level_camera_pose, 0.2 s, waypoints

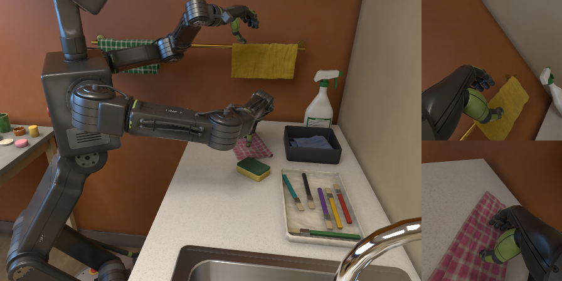R 138 557 1090, 0 100 0, -18 0 98, 59, tips 15 9 125, 21 83 125, 4 83 125, -13 84 122, -28 86 109. L 133 166 1127, 53 74 42, -58 67 -46, 51, tips 15 -14 124, 21 -80 125, 4 -80 125, -13 -81 121, -27 -83 109. Base. Camera 1483, 0 46 89, 100 0 0
R535639523500600500482500598059t500500500i500500500m500500500r500500500l500500500 L533542532553574542442567454051t500500500i500500500m500500500r500500500l500500500 B500500500

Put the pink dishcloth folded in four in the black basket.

R535640522500600500482500598058m500501500 L533542532553574541442567454051 B499500500
